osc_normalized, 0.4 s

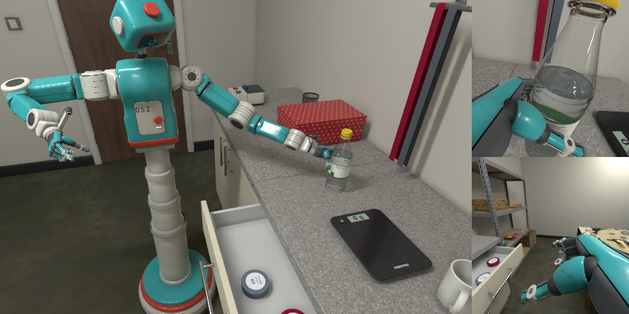R 325 -177 377, 34 77 -54, 94 -25 23, 47, tips 10 -8 81, 10 69 82, 4 28 49, -6 26 44, -14 26 40. L 356 572 240, 87 26 -41, 28 -96 0, 63, tips 10 17 77, 14 -76 79, 3 -76 79, -8 -76 77, -19 -72 65. Camera 1056 36 773, -82 22 -53, 26 97 0

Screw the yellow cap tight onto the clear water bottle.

[-0.003, -0.001, 0.000, 0.000, 0.000, 0.000, -0.48, 0.000, 0.000, 0.000, 0.000, 0.000, 0.000, 0.000, 0.000, 0.000, 0.000, 0.000, 0.000, 0.000, 0.000, 0.000, 0.016, 0.005, 0.001, 0.000, 0.000, 0.000, -1.00, -0.001, -0.034, 0.017, -0.001, 0.002, 0.000, 0.000, 0.037, 0.013, 0.000, 0.036, 0.014, 0.000, 0.008, 0.005]
